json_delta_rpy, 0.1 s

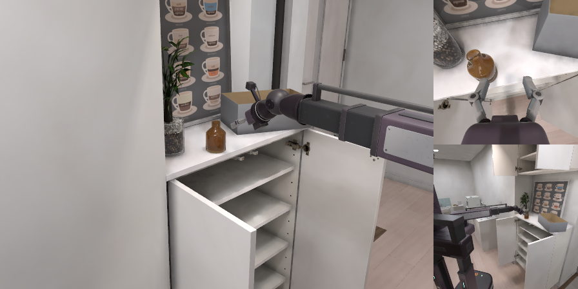R 551 -659 94, 49 -68 -55, -81 -58 0, 57. Camera 634 598 483, 0 -94 -34, -100 0 1

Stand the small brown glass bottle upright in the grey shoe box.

{"arm": {"position": {"x": 19.0, "y": 4.1, "z": 0.5}}}
